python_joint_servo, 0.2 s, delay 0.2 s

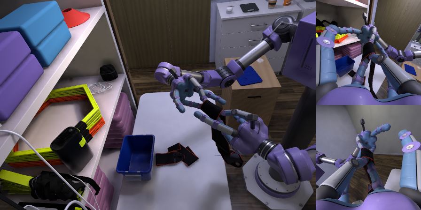R joints 51 16 72 143 -118 137, 688 -134 551, 0 100 -4, 43 -4 -90, 0, tips 0 -11 182, 116 0 177, 0 7 182, -115 0 177. L joints 50 -6 77 117 -111 127, 684 -56 552, 0 -100 -8, -59 -7 80, 0, tips 0 9 182, 116 0 177, 1 -9 183, -116 0 177. Camera 1078 303 1140, -30 -66 -69, -83 54 -15
right.servo_j([0.882, 0.273, 1.254, 2.491, -2.066, 2.394])
right.gripper.move(0.000)
right.move_thumb(0.000, -0.011, 0.182)
right.move_index(0.116, 0.000, 0.177)
right.move_middle(0.000, 0.007, 0.182)
right.move_ring(-0.115, 0.000, 0.177)
left.servo_j([0.868, -0.097, 1.344, 2.042, -1.944, 2.209])
left.gripper.move(0.000)
left.move_thumb(0.000, 0.009, 0.182)
left.move_index(0.116, 0.000, 0.177)
left.move_middle(0.001, -0.009, 0.183)
left.move_ring(-0.116, 0.000, 0.177)

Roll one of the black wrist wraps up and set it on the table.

right.servo_j([0.829, 0.265, 1.223, 2.567, -1.949, 2.806])
right.move_thumb(0.000, 0.004, 0.174)
right.move_index(0.115, 0.000, 0.177)
right.move_middle(0.000, -0.011, 0.173)
left.servo_j([0.822, -0.093, 1.310, 2.113, -1.818, 2.732])
left.move_thumb(0.000, -0.004, 0.175)
left.move_middle(0.000, 0.009, 0.174)
